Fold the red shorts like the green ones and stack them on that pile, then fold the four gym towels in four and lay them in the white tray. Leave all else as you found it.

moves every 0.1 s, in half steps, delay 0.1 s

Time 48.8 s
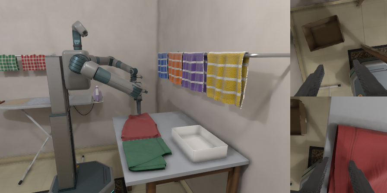C514 R487645654504599484524483404048e480573580 L471618721500600500524500403070e402526764

R499506497500500500500
hold
hold
hold
R499502497
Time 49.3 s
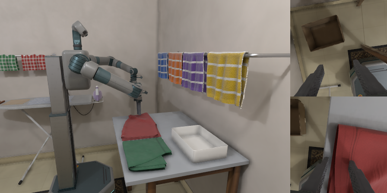C514 R487647654504598483524483404048e479573580 L471618721500600500524500403070e402526764

R499506497
R499508497
R500510496
R500510496
R500510496
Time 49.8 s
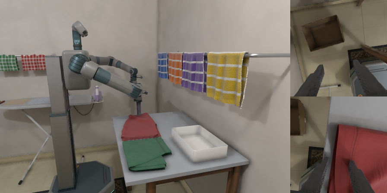C514 R487648653504599483524483404048e479574580 L471618721500600500524500403070e402526764

R500510496
R500510496
R500510496
hold
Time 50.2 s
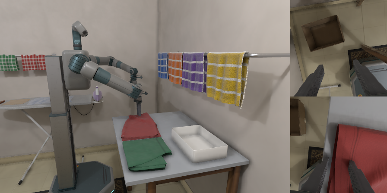C514 R487649653504599484524483404048e479574580 L471618721500600500524500403070e402526764

hold
R500508496
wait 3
R500508496502500501500
R500508496506500501500
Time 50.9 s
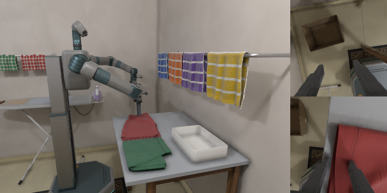C514 R487649653504599484524484404048e479575579 L471618721500600500524500403070e402526764

R499508497508500501500
R500508496506500501494
R501506494500500500500
R499504493498500499494
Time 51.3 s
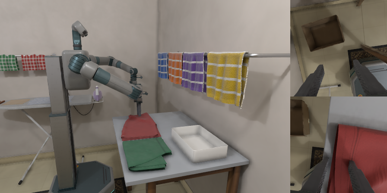C514 R487649653503599488524488404042e479576576 L471618721500600500524500403070e402526764

R499506493496500498500
R499506493496500498492
R499506491
R499508491496500498493
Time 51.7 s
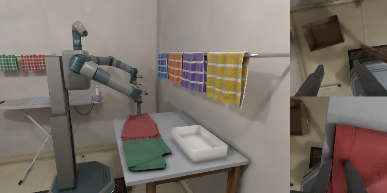C514 R487649652504599487524486404030e479575577 L471618721500600500524500403070e402526764

hold
R501508492496500500490
R500506489496500500490
R500508489496500500493
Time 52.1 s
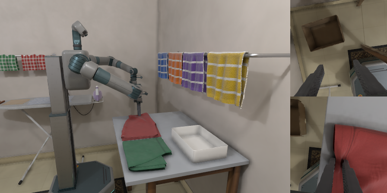C514 R487649652505599485524484404017e479575578 L471618721500600500524500403070e402526764

hold
R499508493498500499491
R499506493496500498500
hold
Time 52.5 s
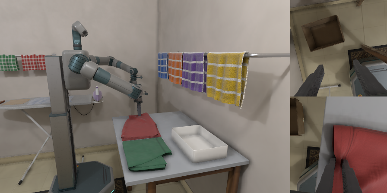C514 R487649651505598483524482405017e479575578 L471618721500600500524500403070e402526764

R500508496496500500494
R499508497496500500494
R500508496498500499495
R500508496
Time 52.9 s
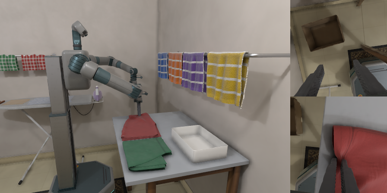C514 R487649651505598481524480405011e479574580 L471618721500600500524500403070e402526764

hold
hold
hold
R496500509497500501500
R491492522496500500500
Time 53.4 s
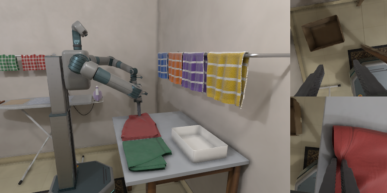C514 R487649651506598480524479405011e479574580 L471618721500600500524500403070e402526764

R488480534494500499500
R486470538492500499500
R489458530
R491452520
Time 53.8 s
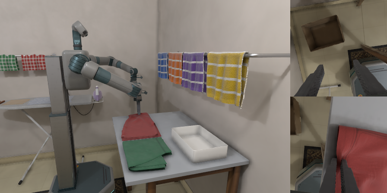C514 R486646656506597477524476406011e477573587 L471618721500600500524500403070e402526764

R495450511
R497454503e515460511
R497468501
hold
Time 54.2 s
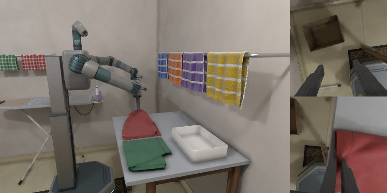C514 R485638659506597475524475406011e478568590 L471618721500600500524500403070e402526764

hold
hold
hold
R497508507502498501500
R494516519504498500500
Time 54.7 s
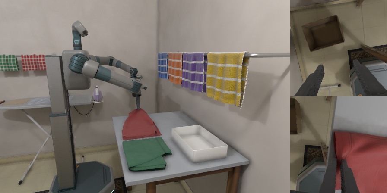C514 R485636659506597475524474406011e479566590 L471618721500600500524500403070e402526764

R489524530508500501500
R486528538510500502500
R487530540512500503500
R487530540513500501500
